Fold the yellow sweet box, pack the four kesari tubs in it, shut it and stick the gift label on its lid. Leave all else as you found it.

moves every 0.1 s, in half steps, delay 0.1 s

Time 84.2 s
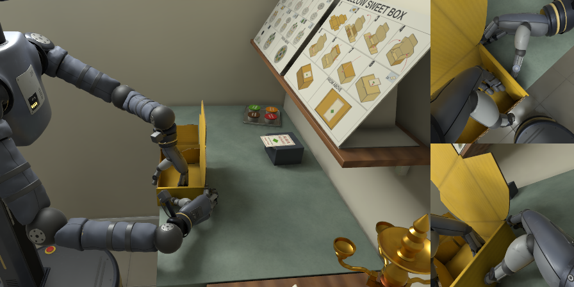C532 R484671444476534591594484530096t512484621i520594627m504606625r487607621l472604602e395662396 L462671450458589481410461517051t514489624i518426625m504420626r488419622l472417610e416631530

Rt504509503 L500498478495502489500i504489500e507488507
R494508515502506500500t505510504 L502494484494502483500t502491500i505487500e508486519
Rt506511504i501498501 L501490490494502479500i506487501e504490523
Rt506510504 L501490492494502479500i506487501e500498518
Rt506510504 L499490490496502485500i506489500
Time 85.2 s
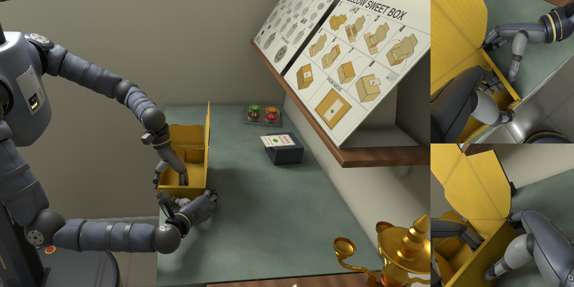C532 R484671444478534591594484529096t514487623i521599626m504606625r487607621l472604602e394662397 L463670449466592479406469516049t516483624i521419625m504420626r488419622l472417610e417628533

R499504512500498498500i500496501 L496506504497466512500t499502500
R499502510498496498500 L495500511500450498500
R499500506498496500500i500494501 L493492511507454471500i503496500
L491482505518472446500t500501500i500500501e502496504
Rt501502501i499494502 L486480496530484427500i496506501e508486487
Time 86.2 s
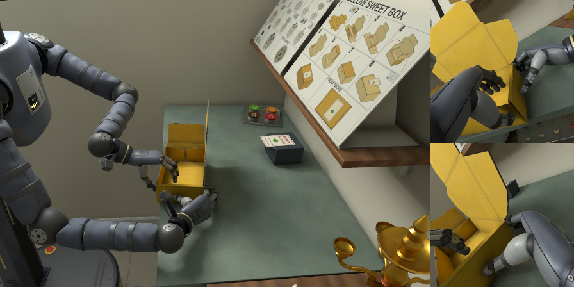C532 R484672445474535590593484533094t518492624i521595627m504606625r487607621l472604602e396661397 L460665449556583498418555485053t515488624i521420626m504420626r488419622l472417610e414634528

R500500502t498497499i500503499 L499500494507546489500
Ri500501500 L500500500502524498500
Ri500499501 Lt500498501
Ri500506499
Ri501507498 Lt499500500
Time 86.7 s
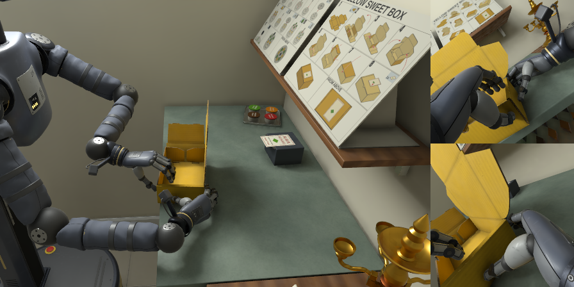C532 R484672445474535590593484533096t515488623i520599626m504606625r487607621l472604602e395661397 L460664447561578487422562507052t515486625i521420625m504420626r488419622l472417610e414633536

Ri501507498
Ri500503499
R498498502 L502500502
R496496502
hold
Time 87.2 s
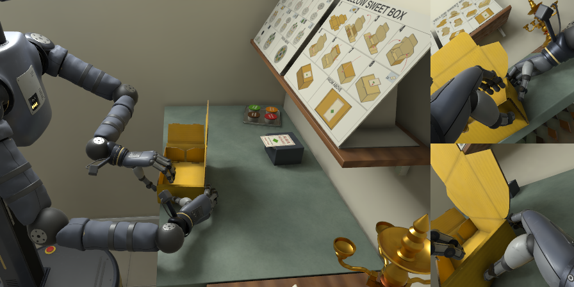C532 R483671445474535590593484533096t515488623i521606624m504606625r487607621l472604602e395662397 L460664447561578487422562507052t515487624i521420625m504420626r488419622l472417610e414633536

hold
hold
L502500500502496504500
L504502500503492512500
L506504499503494525500
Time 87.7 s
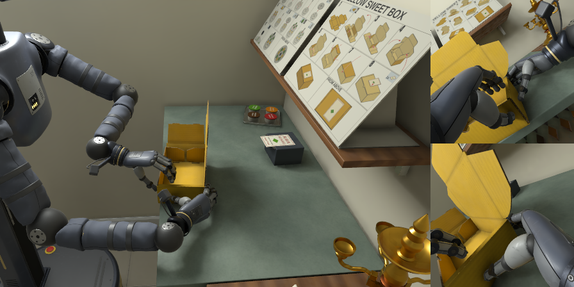C532 R483671445474535590593484533096t515488623i521606624m504606625r487607621l472604602e395662397 L461664447558581490419559505052t515487624i521420625m504420626r488419622l472417610e414633535

L508504499502496534500
L510504499502498536500
L512510501504498539500e509484493
Ri501500500 L514520502503498543500e509484491
L516526502503498543500
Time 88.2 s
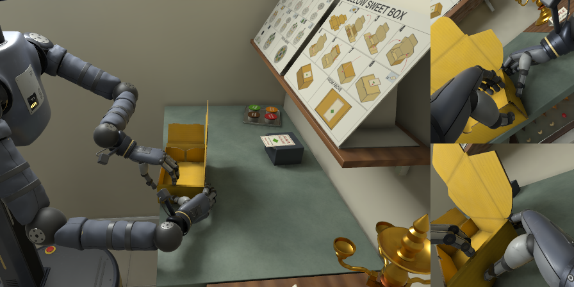C532 R483671445474535590593484533096t515488623i520607624m504606625r487607621l472604602e395661397 L462663447530595492405531504053t515487624i521418625m504420626r488419622l472417610e416629533

L512532503505500531500i501502501
Ri501498501 Li501503501
Rt500499500
R504504500i501498501
Li500503502
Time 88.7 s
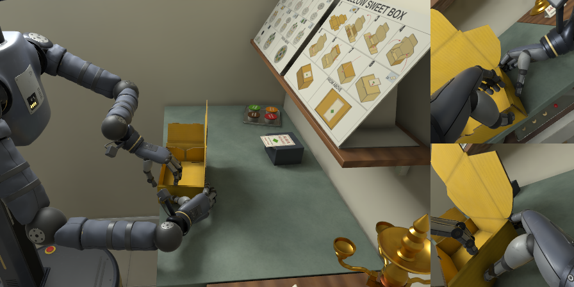C532 R483671445474535590593484533096t515487623i521607624m504606625r487607621l472604602e395661397 L462663447522597492403523505053t515487624i521418624m504420626r488419622l472417610e417628532

Ri502498501 Li500504502
Ri502497501 L504536504
L501526506
R506502499 L497514506i500505501
R515498492 L492500503
R522494482i499500500 L488486503
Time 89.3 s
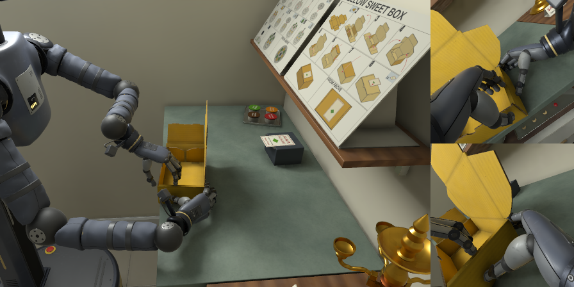C532 R483671445474535590593484533096t515487623i522604625m504606625r487607621l472604602e396661397 L461662447520598493402520505054t515487624i522416626m504420626r488419622l472417610e417628532

R522486464i499501500 L485462512i500507500
R516478449t500509502i499494501m500496500r500495500l500497502 L489442527501504506500t500501500i500499499m500498500r500498500l501498500e511470525
R504480444490504499500t500517502i499485501m500488500r500487500l500491505 L500436552500524520500i500496499
R492486447478508500500m500488500r500487500 L512440574498548534500i500495499
R477482453474510499500t500511500i500490500m500488500r500487500l500491504 L516446588494558536500
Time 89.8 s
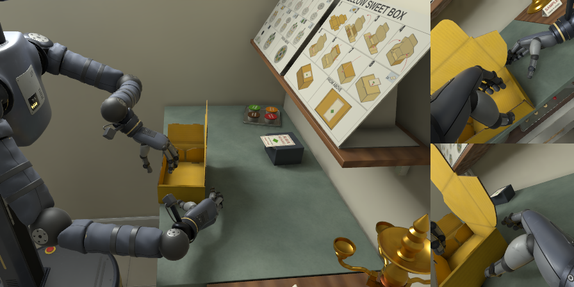C532 R487667433476539589594485532081t515500625i521593626m504598625r488598621l472598606e398657389 L459650455507599492402508517053t515487624i521420626m504418626r488418622l473416610e419620545

R464472462472508499500t500509500i500490500m500488500r500487500l500491503 L518452593492558533500
R456462477472508499500t500509500i500491500m500488500r500489500l500491502 L518460591491556527500
R454456495472510499500t500504500i500499500m500499500r500496500 L518466589490552521500
R452448519468510498500t501516498i500494499m500497499r500497500l500495500 L516474588490550517500
R451440539464512498500t500502500i500498500m500497500 L516480588489548513500
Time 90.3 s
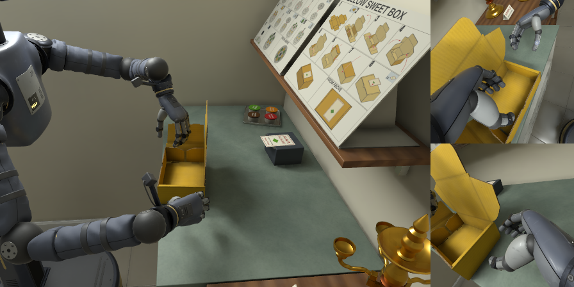C532 R477659426484562577596492526056t515512625i521583626m504585625r488583621l472586609e386656376 L463639479477597490424488564055t515488624i521418625m504418626r488417622l473415610e414614565

R455440561460512498500t500510498i500492499m500493499 L514486590485544506500
R459444578458512499500t499494500i500501500m500498500e538482498 L512492590484540502500
R472456591458514497500e566484525 L512498588482538498500
R485476597456516497500e583484551 L512504588481534494500
R502506593456516497500 L510514588477530489500
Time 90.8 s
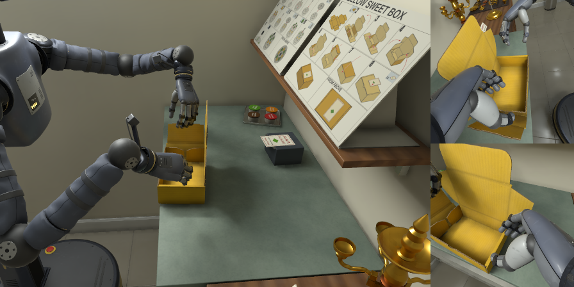C532 R467646445494587549599498515050t515515624i521579625m504580625r488581621l472583609e398652379 L467636503469594486454498589055t515487624i521418625m504418626r488417622l473415610e409616573

R515534586458514497500 L509520585475528485500
R523558567460512498500 L509530583472524481500
R527572545466512498500 L507540579470520477500
R525576527480508500500 L505556567467516474500
R521570512492502499500 L504566551465514472500
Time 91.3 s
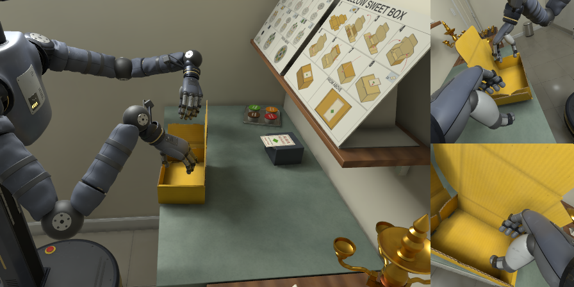C532 R473659462499599515600501503051t515514624i521580625m504580625r488581621l472583609e409651395 L469643525481593467478528593055t515487624i521418625m504418626r488417622l473415610e401624579

R516560504 L504574523465510470500
R512548501 L505574494465506470500
R506538499 L504562478469502474500e484546478
R502528498 L503542474476500479500
R500514500 L500522484487500489500
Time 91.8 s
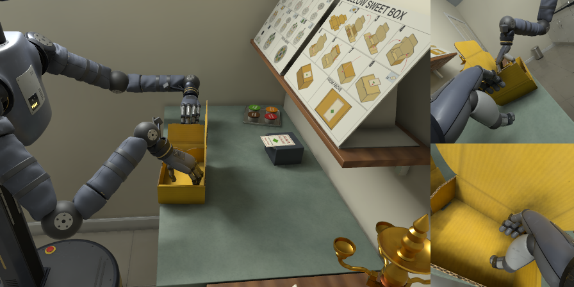C532 R476673463499599514600500503051t515514624i521580625m504580625r488581621l472583609e405655395 L471661526500580440494560580055t515488624i521418625m504418626r488417622l473415610e395637574

R500504500
hold
hold
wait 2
R498498498 L500498498
hold
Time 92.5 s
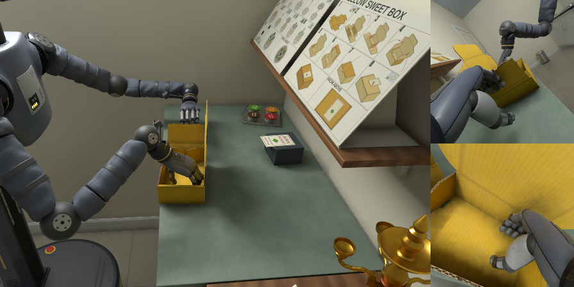C532 R476674463499599514600500503051t515514624i521580625m504580625r488581621l472583609e405655395 L471662525503578437496563578055t515488624i521418625m504418626r488417622l473415610e395638574

R500500498
L498500498
hold
R500502500
R498514500
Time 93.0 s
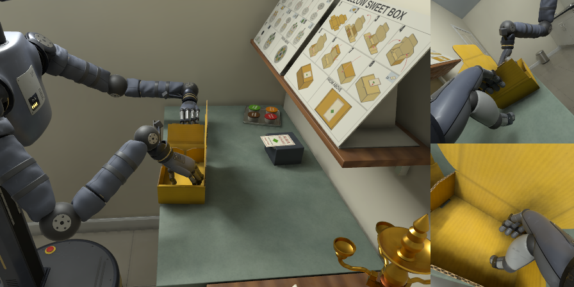C532 R476674463499599514600500503051t515514624i521580625m504580625r488581621l472583609e405655395 L471662524503578437496563578055t515488624i521418625m504418626r488417622l473415610e395638574

R498526500 L500498498
R500526500 L499494490498500500500
R500522500 L498488478494500499500
Rm500502502 L500486466492500499500
L505486458492500499500
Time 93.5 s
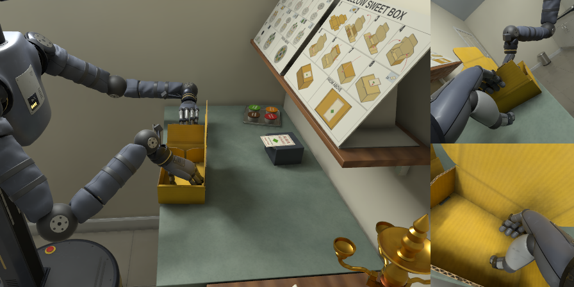C532 R476677463501599514600499503051t515514624i521580625m504579624r488581621l472583609e404656395 L471660520503575434497566575055t515488624i521418625m504418626r488417622l473415610e395639572

L507488455490500499500
L505492452490500501500
R496520500t501500501m500503503 L503496456490500501500
Rm500504503 L502498460490500499500
L504502460
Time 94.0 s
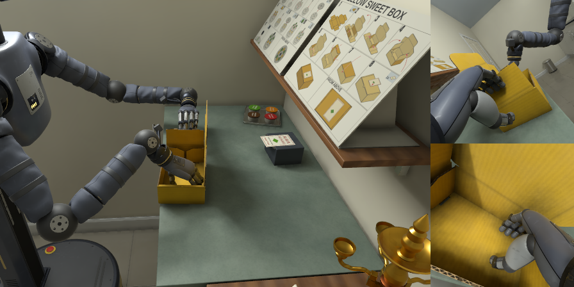C532 R476677463501599514600498503051t515513625i521580625m504579625r488581621l472583609e404656395 L471657508503569428497572569054t515488624i521418625m504418626r488417622l473415610e395643567

L505506456502500500500
Rm499505502 L505516456506500501500e505502489
L505522458510500501500
L504524466520500502500m499500500
Rm500505502 L503524474532500502500m499499500
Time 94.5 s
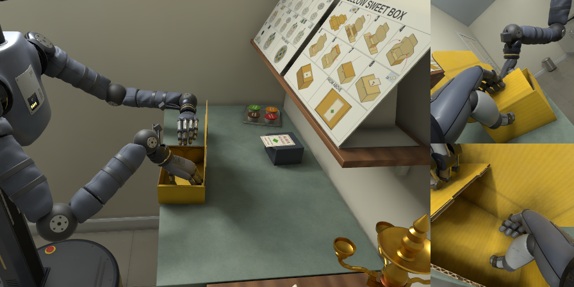C532 R476677463501599514600498503050t514514625i521580625m504579625r488581621l472583609e404656395 L471661497503575434497566575054t515488624i521418625m504419625r488417622l473415610e397644564

Rt502499500m500506502 L504524484538500502500
L503528490538500502500t501499500r500502500l500501500
L505528492536500502500i500501500m500501501
L505526494534500502500t500497500i500504500m500500501r500504500l500502500
Rm500507503 L505522494532500502500t500492500m500502500r500505500l500505500
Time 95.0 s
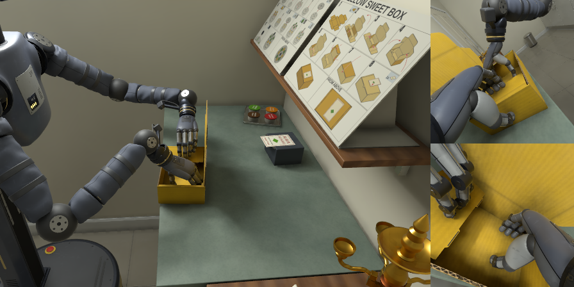C532 R476677463501599514600498503050t515514625i521580625m504579625r488581621l472583609e403656395 L472668495502593462496538593053t515487624i521419625m504418626r488420622l473417610e401638565

Rt502498500 L502520496532500502500
L502522498530500503500t500493499i500504500m500503499r500504500l500505500
L504524496528500503500i500505500m500504500r500504500l500504500e519478494
L504524498526500501500t500496500i500505500r500502500l500504500
Rm499508502 L504520500524500501500t500496500i500504500m500503500r500502500
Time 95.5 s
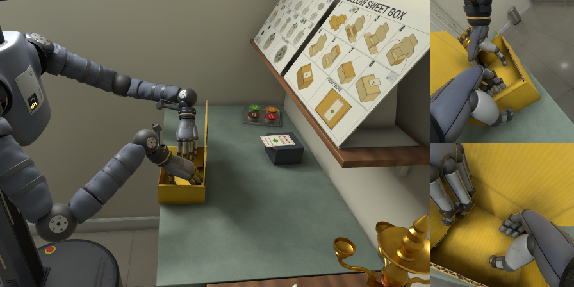C532 R476677463502599514600498503051t516513624i521580625m504579625r488581621l472583609e403656395 L472673496501599489496511599041t515479624i521424625m504423625r488426622l473424610e406633564

L504516502518500502500t500495500i500504500m500503500l500503500
L504512504512500501500t501495499i500504499l500503500
L504508504508500501500t501494499i500505499m500503500r500502500l500503500
L504506504t500494499i499506499m500503500l500503500
Rt501498500m500508503 L503506508502500500500t500494499m500503499r500502499
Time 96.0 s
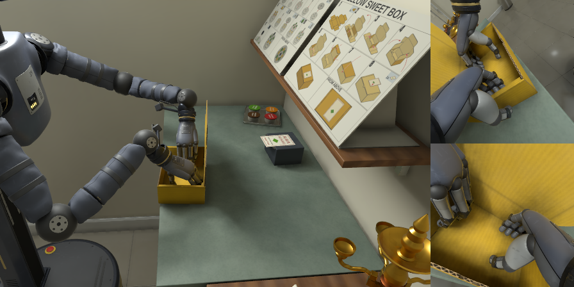C532 R476677463502599514600498503051t515513624i521580625m504580625r488581621l472583609e403656395 L472675497500600499496501600031t515474623i521428625m504427625r488428622l473429610e408631563

Rm500509503 L503506510t500493499i500506500m500503500r500502499
Rt500498500 L503504508498500502500t501493499i500507499m500504500l500502500
L503502506496500502500t501493498i500510498m501505499
L504502504494500501500t501492498i500511497m501507498l500503500
L504502504492500499500t500491498i500511498
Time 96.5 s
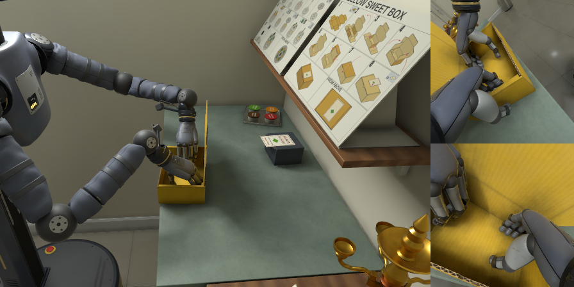C532 R476677463502599514600498503051t516513624i521580625m504579625r488581621l472583609e403656395 L471676498500600497496503600023t515469623i521431625m504430625r488429621l473432610e407632564

Rm499510503 L503500506486500498500t500491498i499511498r500501500
L503498506478500500500t501489497i499512497
Rt499499500 L503498506474500499500t501488497i499513497m500507499r500501500l500502500
L505498509472500499500t501486496i500514496m500507498r500501500
Rm499511503 L505498509472500499500t502485495i500514496m500507498r500502500l500502499
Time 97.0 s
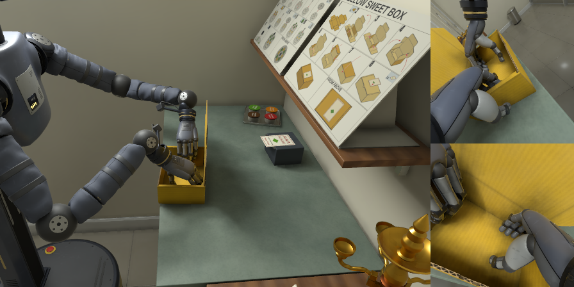C532 R476677463502599514600498503051t515513624i521580625m504580625r488581621l472583609e403656395 L471675499501598478496522597021t515468623i521433625m504432625r488431621l472433610e403636565

L503496506474498499500t502483495i500515496m500508498l500503499
L504496504482498500500t502482494
Rm500511503 Lt502481493i499515495m500508497r500502500l501503500
Lt502480493i499515495
Lt503478492i499515495m500508497r500502500
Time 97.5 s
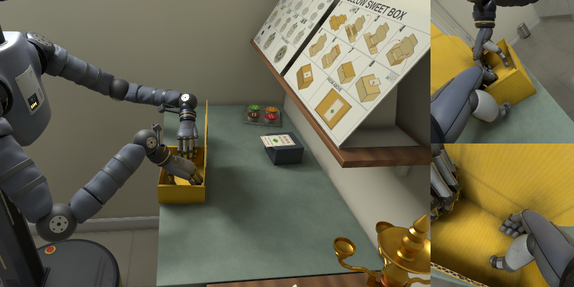C532 R476677463502599514600498503051t515513624i521580625m504580625r488581621l472583609e403656395 L471675499501594467496534594017t515467623i521436625m504435625r488433621l473433610e400639565

Rm500512503 L504498500
L504498500t503476491i499515495r500503500l500503499
Lt503475490m500506498l500503499
Lt503474489i499515495m500507498r500503499
L506498497t503473489i499515495m500507498r500503499
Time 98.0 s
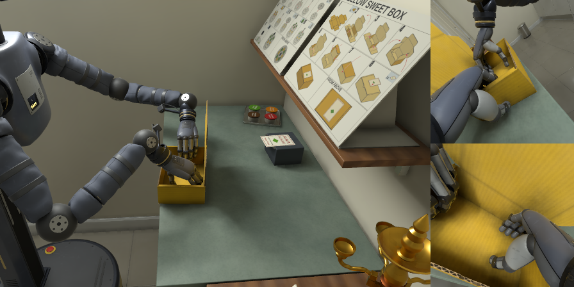C532 R476677463502599514600498502051t515513624i521580625m504580625r488581621l472583609e403656395 L471675499502594466496534594011t515465623i521440624m504438624r488436621l472435609e400639566

Lt504472488i500515495l501503500
Rm500512503 Lt504470486i500515494m500506497
L505496494t504469485i499514494m501506498r500502500
Rm501512503 Lt504468485i499514494l500503499
Lt504469485i499513495m501506498
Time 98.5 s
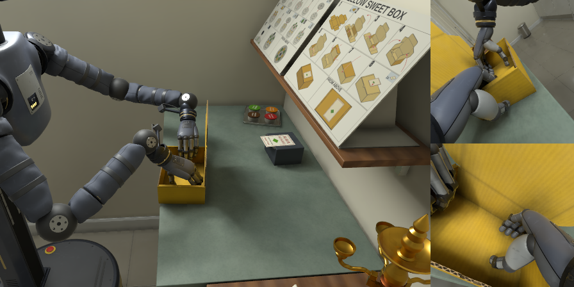C532 R476677463502599513600498502052t515513624i521580625m504580625r488581621l472583609e403656395 L472675500502594466496534594005t515463623i521444623m504442623r488439620l473437609e401639565

R500508498 L505498491508500501500r500502500
R500482498e513488495 L506496487528500501500l500502500
R500448496t500501500m501510502 L505496492530500501500i499514494m500506497
R501414492t500501500m500497499 L501498510516502500500t504470485i499517493m500509497r500502500l500502500
R500398486m500490498 L497500528r500503499l500501500
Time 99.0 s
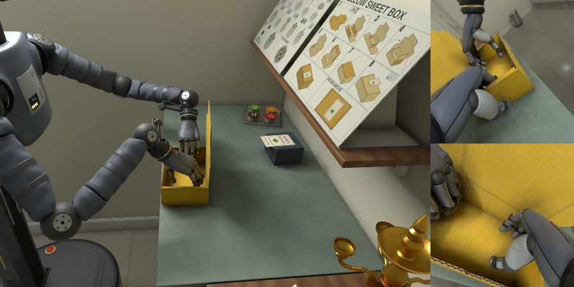C532 R476667461500599514600500502057t515513624i521580625m505591628r488581621l472583609e408652395 L473674499501598482497518598004t515461623i520443624m505442623r488441621l473439609e404634565

R500394478m499490498 L496500540502504500500
R503420476 L497502544
R504462486 L499502542500504500500t504469485i500518493m500509496
Rm500499499 L497502542500506500500
L497500542500506500500e496488518
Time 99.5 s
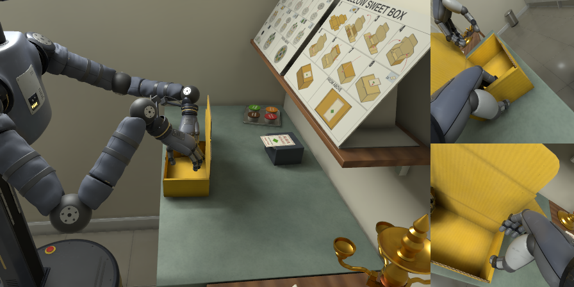C532 R477650457499599514600500503052t515513624i521580625m504581626r488581621l472583609e414647394 L472675511500598483501517598004t516461623i522442625m504443624r487442620l473439609e402633569

L498500538500504500500
L498500532
L498500518500502500500
Lt502469484m500510496
L500500502
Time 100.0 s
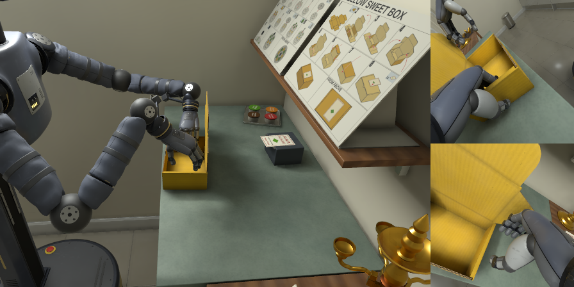C532 R477650457499599514600500503052t515513624i521580625m504580625r488581621l472583609e414647394 L472675517500598482503518598003t516461624i522443625m504443624r487442620l473439609e401632572

hold
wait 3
L496502500
hold
Lt501469484i498518492m502510495r501501500
hold
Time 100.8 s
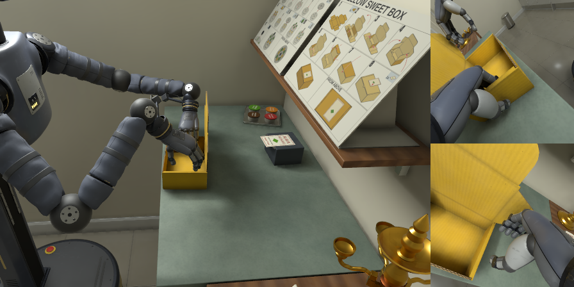C532 R477650457499599514600500503052t515513624i521580625m504580625r488581621l472583609e414647394 L471675517500598483503517598003t516461624i522443625m503443624r487442620l473439609e401632572

hold
B503500498
B512500492
B526500482
R506504499 B541499472
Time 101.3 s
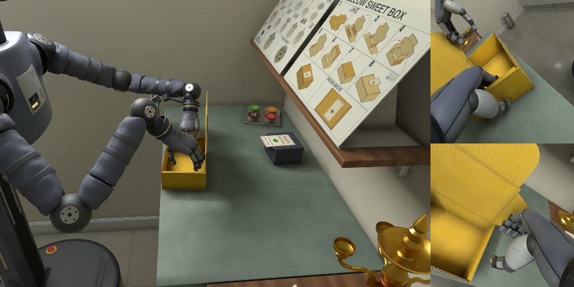C532 R479650456500599514600500501052t515513624i521580625m504580625r488581621l472583609e417647393 L474674516500598483504517598003t516461624i523443625m505443624r488442620l473439609e409632571

B551498465
R509506495 L508504497m499511494 B557498461
B559498461
B558498462
B551498465
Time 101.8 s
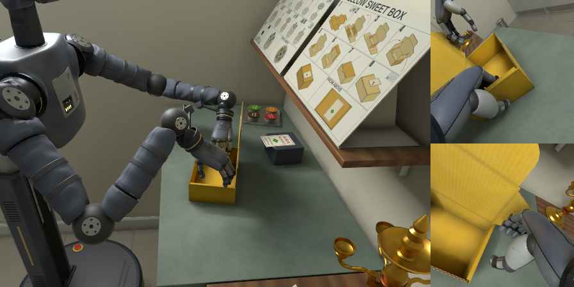C532 R505651437501599514599500487052t515513624i521580625m504580625r488581621l472583609e435647383 L509675497497598483518517597003t516462624i523443625m503443624r488442620l473439609e452632561

B541499472
R496498502 B529499481
L494498503 B515500491
hold
hold
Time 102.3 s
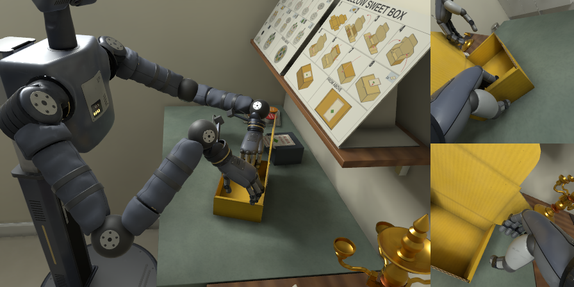C532 R519651425502599514598501480052t515513624i521580625m504580625r488581621l472583609e443647378 L528675485495598483525517595003t516461624i523443625m503443624r488442620l473439609e471632555

L496498502500500500500
R502500500
Lt501470485m502511494
hold
hold
